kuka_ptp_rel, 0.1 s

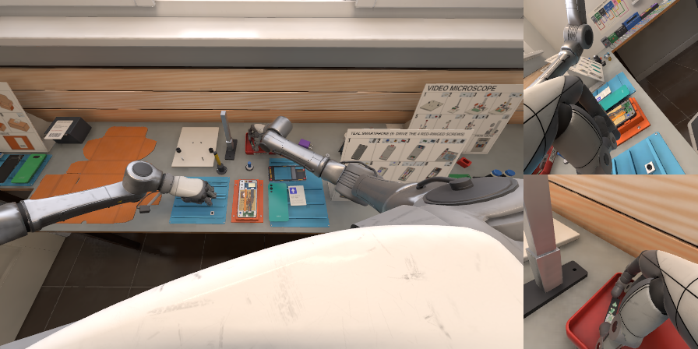R joints 26 25 -38 77 28 -42 45, 697 -156 9, -1 38 -93, 100 1 0, 25, tips 15 22 123, 17 78 124, 7 48 69, -11 46 61. L joints 49 53 -90 95 -43 37 76, 421 79 93, -9 -29 -95, 30 91 -30, 0, tips 23 -48 87, 19 -52 134, 6 -47 80, -11 -44 71. Torso joints 825. Base. Head -18 60. Camera 119 -20 743, 47 -16 -87, -31 -95 0

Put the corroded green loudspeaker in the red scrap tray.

R: PTP_REL {A1 0.02, A2 -0.01, A3 -0.02, A4 -0.18, A5 0.08, A6 0.15, A7 -0.10}
R: GRIP(9.7)
